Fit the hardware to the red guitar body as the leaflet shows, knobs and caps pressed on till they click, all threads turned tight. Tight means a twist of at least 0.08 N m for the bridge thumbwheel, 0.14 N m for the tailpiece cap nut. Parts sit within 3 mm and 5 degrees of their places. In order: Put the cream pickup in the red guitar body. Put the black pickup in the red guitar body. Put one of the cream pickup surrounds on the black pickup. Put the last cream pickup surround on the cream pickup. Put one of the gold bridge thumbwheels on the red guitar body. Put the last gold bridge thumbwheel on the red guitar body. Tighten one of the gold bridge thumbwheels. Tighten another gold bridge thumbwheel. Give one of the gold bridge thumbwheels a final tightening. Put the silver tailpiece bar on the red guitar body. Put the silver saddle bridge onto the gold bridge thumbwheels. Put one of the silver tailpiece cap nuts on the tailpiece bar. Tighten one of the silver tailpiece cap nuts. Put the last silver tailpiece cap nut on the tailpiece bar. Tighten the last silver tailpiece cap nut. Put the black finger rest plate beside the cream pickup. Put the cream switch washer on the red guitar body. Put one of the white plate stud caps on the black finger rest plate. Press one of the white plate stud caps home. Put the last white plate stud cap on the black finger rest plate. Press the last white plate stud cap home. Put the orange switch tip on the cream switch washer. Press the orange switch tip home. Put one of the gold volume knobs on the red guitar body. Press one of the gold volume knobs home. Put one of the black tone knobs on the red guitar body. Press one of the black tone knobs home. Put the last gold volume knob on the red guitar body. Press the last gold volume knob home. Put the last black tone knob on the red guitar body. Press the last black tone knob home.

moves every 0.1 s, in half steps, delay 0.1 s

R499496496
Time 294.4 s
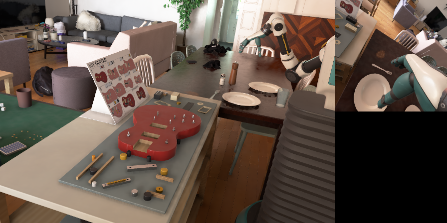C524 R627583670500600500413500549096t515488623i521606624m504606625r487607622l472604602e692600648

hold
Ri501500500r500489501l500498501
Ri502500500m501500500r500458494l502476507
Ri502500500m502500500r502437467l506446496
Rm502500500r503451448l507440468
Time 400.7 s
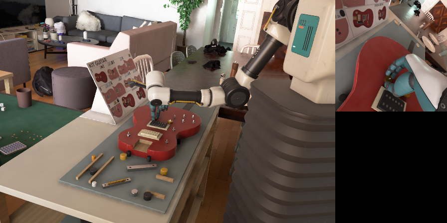C524 R496638537499600500529500596013t515532624i524561625m506560624r490543556l478542551e570591508

R502494498500522498500
R502496498500506498500
hold
Rt503510498i498494499m500495498
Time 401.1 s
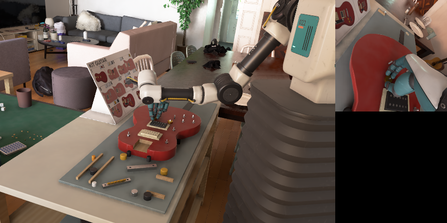C524 R496638537499600500549500587013t514532624i524561625m506561625r490543556l478542551e564588507

Rt502507498i498496499m500496498
R502496498500494500500t500502499i500498499m500499499
R502494498500482500500t499499500i501501499m500501500
R502492498500454500500t500497500i501503500m500503500
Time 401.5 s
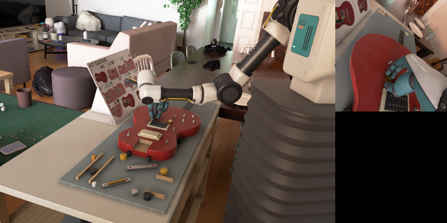C524 R496638537500600500548500588015t515532624i524562625m506561625r490543556l478542551e564588507

R502488498500426500500t500496500i500504500m500504500
R504490499500400500500m500503500
R504492499500384500500i500502500m500503500r500500501l500500501
R504494499500374500500t500499500i499502500r500500503l500499504
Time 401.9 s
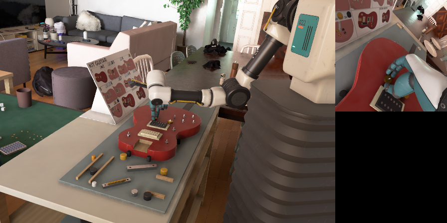C524 R496637537500600500505500600023t515528624i525565625m506565625r490543556l478542551e575593509

R504496499500372502500r500499503l501497504
R504496499500372502500t500499500r500498506l500499504
R502498500500374500500r500499504l500500503
R500496498500380500500r500500504l500500503
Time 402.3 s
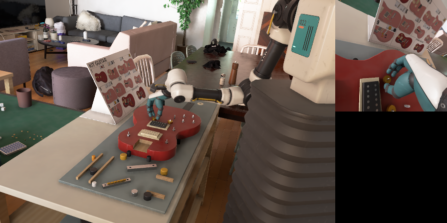C524 R496637537500600500427500569025t515527624i524567625m506567625r490541560l478539555e595595524

R500498498498384500500r500500502
R500496498498392500500r500500502l500500502
R500496500498402500500r500500502
R500496500498410500500l501500501
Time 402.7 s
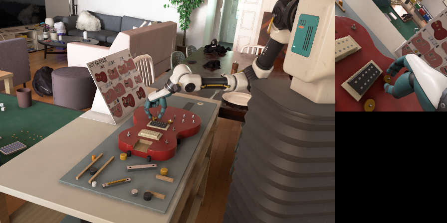C524 R497637537500600502400501496026t515526624i524567625m506567625r490541564l478540558e600585546

R500498500498414498500r500499501
R500498500498414498500
R498496500498414498500
R500496500498410498500
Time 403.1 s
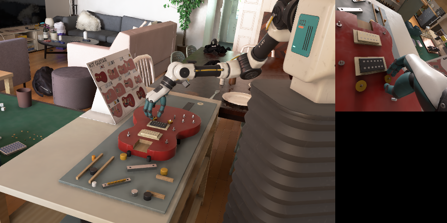C524 R497637537500600502420501440026t515526624i524567625m506567625r490540566l479540559e593576556

R500494498498406498500
R500496498498400498500
R497500496498392498500
R499504496499394496500
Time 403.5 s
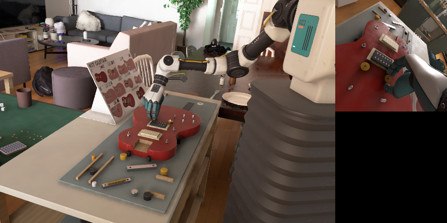C524 R496637538499600502471501404026t515526624i524567625m506567625r490540566l479540559e579575552

R501502494499416496500
R503500494499442496500
R505498495499470496500m501502501
Rm501503501
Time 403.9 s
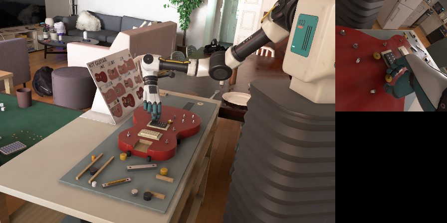C524 R495638538499600500529501404025t515526624i524567625m506565624r490540566l479540559e560575539

Rm501504501
Rm500504501
Rt500502500i500497500m500499501
Rt500503501i500496500m500497501
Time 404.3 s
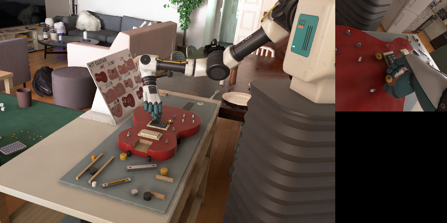C524 R496638538500600500533500406025t515526624i524567625m507566625r490540566l479540559e558574537

Rm500496501
Rt500504500i500496500m500495500
Rt500505500i500496500m500494500
Rt500505500i500496500m500499500
Rt501505498i499498499m499497498
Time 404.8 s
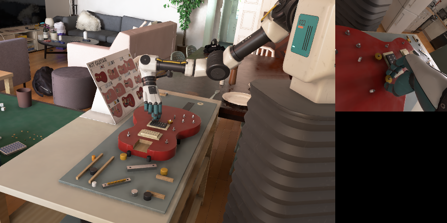C524 R496638537500600500533500406017t515530625i524562626m507561626r490540566l479540559e558574537

Rt501511496i499496498m499494497r500500498l500500498
Rt502514495i499494498m499492497r500500497
R502496498500516500500t501511497i499495498m500494497l500500497
R502496498500538502500r500500497
R502496500502570502500i499495499m500495498r500500497l501501498
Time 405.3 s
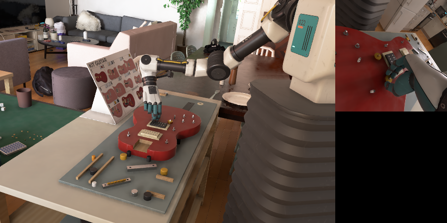C524 R496638538500600500527500404014t515532624i524562625m506561625r490540563l479540556e559574537

R504496499500596502500t501511497i499494499m500494498r500500497l501501498
R504496499498606500500t501512496i498492498r500500497l500501498
R504496499498606502500t501514496m500492497l500500498
R504498497500598502500i498491497m500491496r500501497l500500498
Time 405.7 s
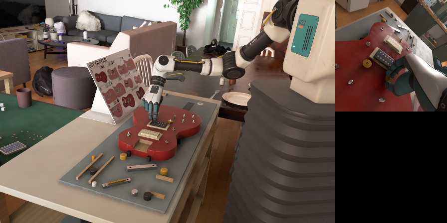C524 R496638538501600501465501406014t515533624i524562625m506561625r491540559l479541554e577576550

R502498498500592502500l500501498
R502498498500590500500
R502498498500588502500t502514495r499501499l500501499
R502496498500588502500
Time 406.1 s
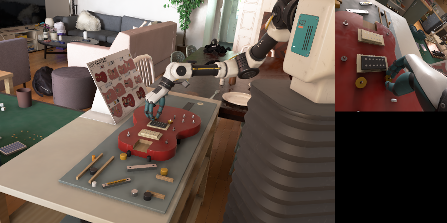C524 R496638538501600500417501445014t514533624i524562625m506561625r491541557l478542552e592576556

R501498496500590502500
R501498496500594502500r500502499
R501498496502600500500
R500498498502606500500
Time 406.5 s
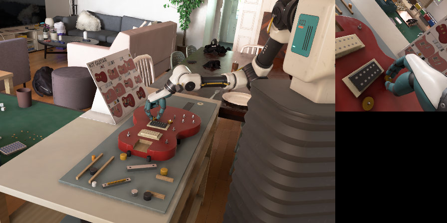C524 R496638537500600499400500503014t514533624i524562625m506561625r490543556l478542551e601584546

R500498498502614500500
R500498498502620500500
R499498496502620500500
R499498496502620498500
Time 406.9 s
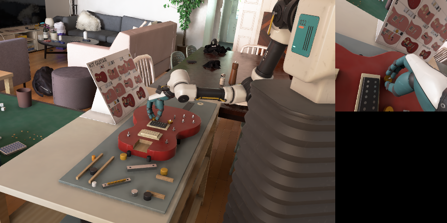C524 R496638537499600499431500572014t514533624i524562625m507561625r490543556l478542551e596595525

R500498498502618498500
R500496498502620498500
R500496498502618498500
R499496496502602498500
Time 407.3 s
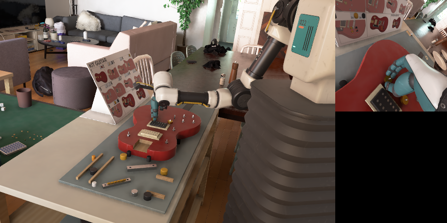C524 R496638537499600500504501600014t514532624i524561625m507561625r490543556l478542551e579594510

R500496498502576498500
R502496498500546498500t504515496
hold
hold
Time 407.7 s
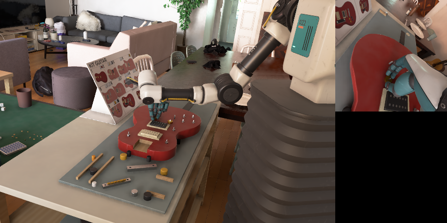C524 R496638537499600500548500588014t514532624i524561625m506561625r490543556l478542551e565589507

hold
R502496498502494500500t502510497i499495498m500495498
R500494498502484500500t500502500i500499500m500499500
R502492498500458500500t500498500i500501500m500502500
